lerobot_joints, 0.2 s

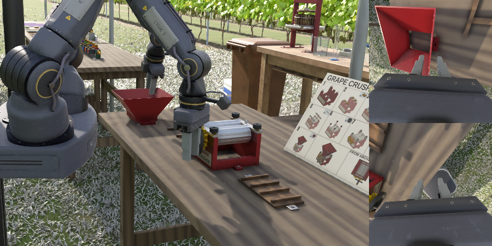R joints -48 54 -58 110 37 42 5, 435 -167 122, 0 1 -100, -51 -86 0, 36. L joints -1 25 -40 111 -34 37 11, 334 485 151, -12 32 -94, 31 -89 -34, 32. Torso joints 589. Base. Camera 324 -1292 519, 8 96 -27, 100 -7 4
{"right_j1.pos": -47.8, "right_j2.pos": 53.8, "right_j3.pos": -58.3, "right_j4.pos": 109.5, "right_j5.pos": 36.6, "right_j6.pos": 42.3, "right_j7.pos": 5.3, "right_grip.pos": 33, "left_j1.pos": -0.9, "left_j2.pos": 24.7, "left_j3.pos": -40.4, "left_j4.pos": 111.3, "left_j5.pos": -34.1, "left_j6.pos": 37.0, "left_j7.pos": 11.3, "left_grip.pos": 29, "t1.pos": 588.6, "forward.pos": 0.0, "left.pos": 0.0, "turn_left.pos": 0.0}

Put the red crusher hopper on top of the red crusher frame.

{"right_j1.pos": -47.8, "right_j2.pos": 53.8, "right_j3.pos": -58.3, "right_j4.pos": 109.5, "right_j5.pos": 36.6, "right_j6.pos": 42.3, "right_j7.pos": 5.3, "right_grip.pos": 33, "left_j1.pos": 1.5, "left_j2.pos": 27.4, "left_j3.pos": -40.0, "left_j4.pos": 111.0, "left_j5.pos": -33.5, "left_j6.pos": 33.8, "left_j7.pos": 10.9, "left_grip.pos": 29, "t1.pos": 588.5, "forward.pos": -0.1, "left.pos": -0.1, "turn_left.pos": 0.0}
